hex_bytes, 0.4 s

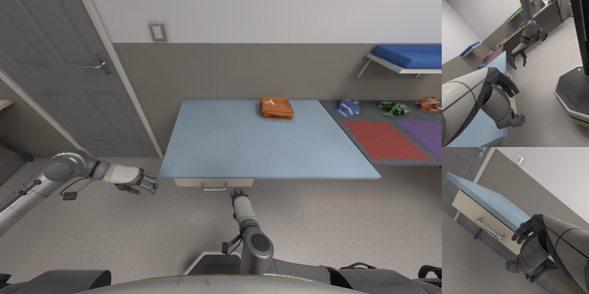R 62 632 238, -5 91 42, -12 -42 90, 49, tips 13 18 135, 25 84 136, 7 84 135, -11 84 132. L -290 531 250, 18 98 2, -98 18 -9, 50, tips 13 -18 134, 25 -84 135, 6 -84 135, -12 -84 131. Base. Head 0 48. Camera 1383, 0 74 67, 100 0 0

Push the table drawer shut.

66E7527A588E84078286A8008008008008008008008008008008008008007FC7FF800800800852800800800800800800800800800800800800800800800800800
